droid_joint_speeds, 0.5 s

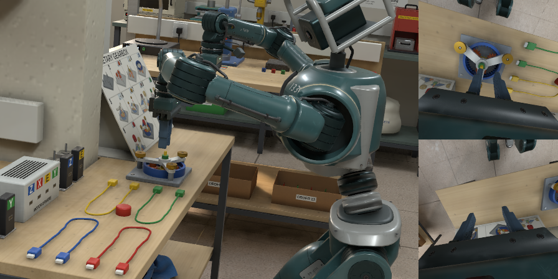R joints 119 56 -96 113 -68 101 -123, 386 -238 173, 0 0 -100, -1 100 0, 60. L joints 109 28 -99 101 -74 87 -108, 432 76 97, 1 0 -100, 0 100 0, 25. Torso joints 311. Base. Camera 38 1747 574, 16 -95 -26, -98 -19 9

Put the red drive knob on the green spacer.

[0.00, 0.00, 0.00, 0.00, 0.00, 0.00, 0.00, 0.46, 0.08, 0.59, -0.09, 0.17, -0.04, 0.08, -0.42, 0.49, -0.001, 0.000, 0.000, 0.000]
